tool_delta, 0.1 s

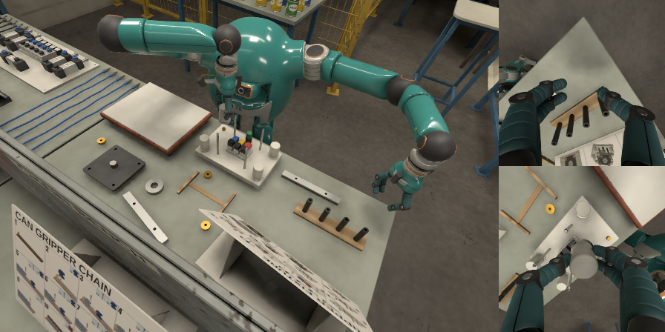R -33 558 657, -2 100 -1, -28 0 96, 26, tips 0 -22 144, 12 22 146, -12 22 146. L 466 633 400, 1 100 1, 27 1 -96, 45, tips 0 32 145, 12 -30 146, -12 -30 146. Base. Camera 765, 7 79 61, 100 -8 0

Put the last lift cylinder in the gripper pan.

R500500500500500499485t500523490i500480493m500480493 L500500500t500499500i500500500m500500500 B500500500
